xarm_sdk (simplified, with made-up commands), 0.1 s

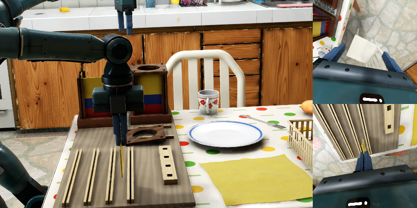R 476 -433 140, 1 -1 -100, 100 -2 1, 1. L 487 371 279, 1 0 -100, -26 97 0, 110. Base. Camera 515 -1469 532, 4 96 -29, 100 -5 -3
right.set_servo_cartesian([476.2, -432.8, 140.0, 179.7, 0.3, 88.6])
right.set_gripper_position(11)
left.set_servo_cartesian([486.5, 370.8, 278.6, -179.9, 0.5, -164.8])
left.set_gripper_position(850)
base.move(0.0, 0.0, 0.0)

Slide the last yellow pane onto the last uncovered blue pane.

right.set_servo_cartesian([468.6, -390.5, 177.0, 179.7, 0.3, 95.6])
right.set_gripper_position(4)
left.set_servo_cartesian([486.6, 371.0, 278.5, -179.9, 0.5, -164.9])
base.move(0.1, 0.0, 0.0)
